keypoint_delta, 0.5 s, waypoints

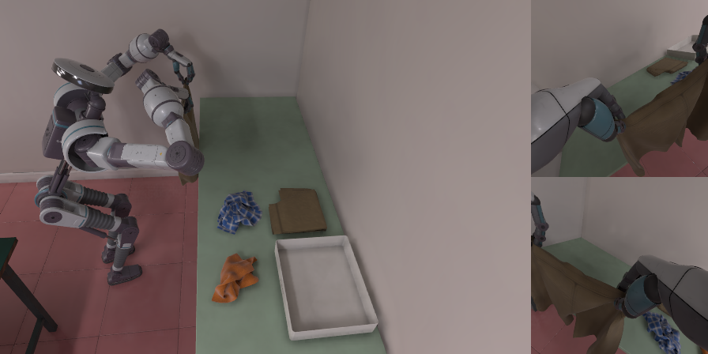R -356 976 1497, 4 98 21, 95 -11 30, 0, tips 22 52 151, 29 72 155, 6 67 152. L -391 979 1783, 8 98 -20, -99 9 5, 0, tips 23 -51 151, 29 -71 154, 6 -67 152. Base. Camera 1371, 4 69 73, 100 -6 0

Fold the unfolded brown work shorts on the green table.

R531552504518499503517496503t502517493i501484494m501497499 L529553504520499502519496502t501482493i500516494m500504498 B500500500
